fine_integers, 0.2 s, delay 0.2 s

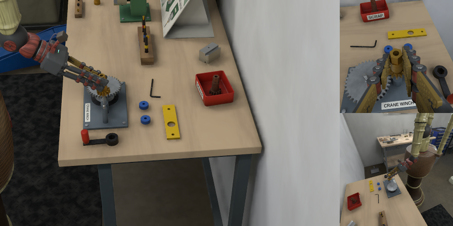R 482 -7 137, 75 -35 -55, -42 -91 0, 22. Camera 69 -1293 1181, 34 67 -66, 90 -44 1
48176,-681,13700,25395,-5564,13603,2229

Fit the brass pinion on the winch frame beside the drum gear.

48004,-633,10718,25440,-5584,13498,1332
